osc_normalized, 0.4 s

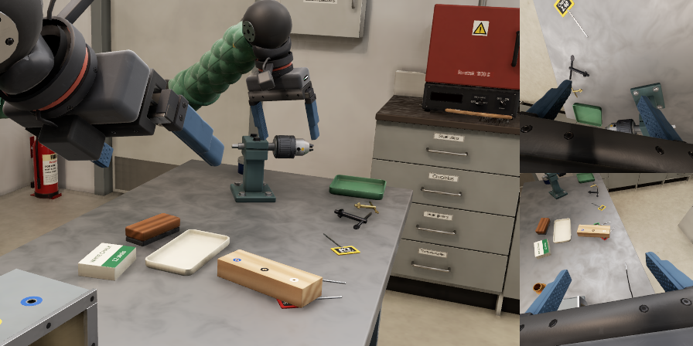R 868 -223 282, 19 79 -58, 98 -11 17, 110. L 823 400 184, 19 23 -95, -98 16 -15, 98. Camera 1117 -689 410, -29 92 -26, 95 32 5

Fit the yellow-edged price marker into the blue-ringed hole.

[0.006, 0.010, -0.002, 0.000, 0.000, 0.002, -1.00, 0.431, -0.280, -0.165, 0.114, 0.193, 0.517, -0.27]
